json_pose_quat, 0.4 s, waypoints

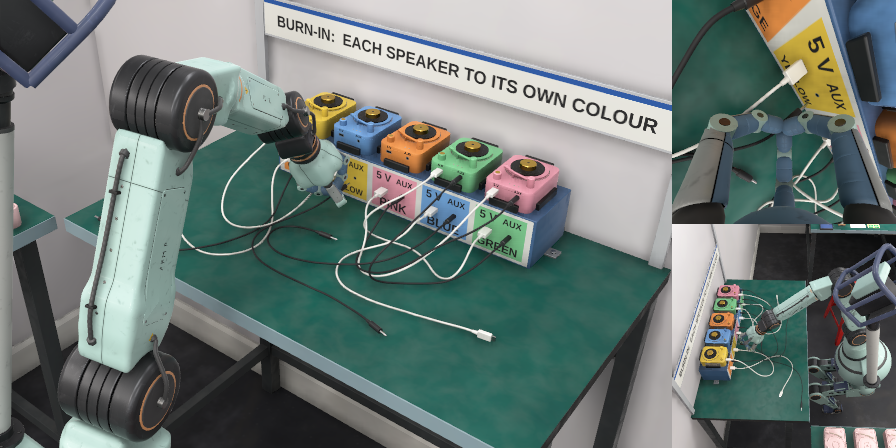R 572 87 43, 58 -2 -82, 37 -88 28, 0, tips 0 -9 133, 5 3 131, -8 5 133. Base. Camera -481 -704 828, 67 50 -54, 60 -80 1
{"arm": {"position": [0.572, 0.087, 0.043], "rotation": [0.080, 0.926, 0.228, 0.292], "gripper": 0.000, "thumb": [0.000, -0.009, 0.133], "index": [0.005, 0.003, 0.131], "middle": [-0.008, 0.005, 0.133]}, "base": [0.000, 0.000, 0.000]}

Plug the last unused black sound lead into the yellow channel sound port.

{"arm": {"position": [0.572, 0.087, 0.044], "rotation": [0.080, 0.925, 0.227, 0.292], "thumb": [0.000, -0.005, 0.131], "index": [0.002, 0.001, 0.130], "middle": [-0.002, 0.001, 0.129]}}
